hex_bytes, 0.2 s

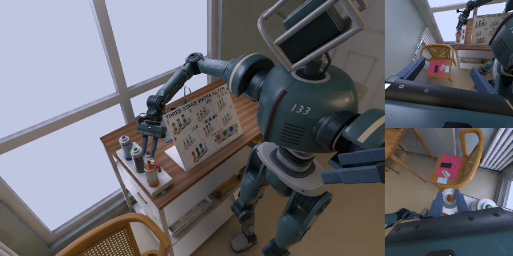R -212 669 649, -20 77 -61, -95 1 32, 28. L 243 319 262, -70 60 39, 67 38 63, 110. Base. Camera 882, -3 64 77, 100 4 0

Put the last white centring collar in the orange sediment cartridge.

8547E186E800800800D10800800800800800800000800800800
